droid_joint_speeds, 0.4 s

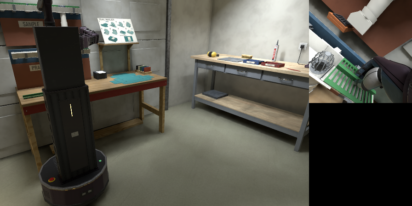R joints 94 49 -78 54 76 -61 9, 665 -382 1102, 10 -2 -99, 99 -5 10, 3, tips 13 31 105, 21 45 106, 5 47 105, -9 36 47, -18 35 42. Torso joints 678. Base. Camera -1459 298 1301, 74 -57 -36, -61 -80 1

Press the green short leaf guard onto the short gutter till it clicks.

[-0.07, 0.01, 0.00, 0.01, -0.01, 0.06, 0.01, 1.00, 0.000, 0.000, 0.000, 0.000, 0.000, 0.000, 0.000, 0.000, 0.000, 0.000, 0.000, 0.000, 0.000, 0.000, 0.000, 0.000, 0.000, 0.000, 0.000]
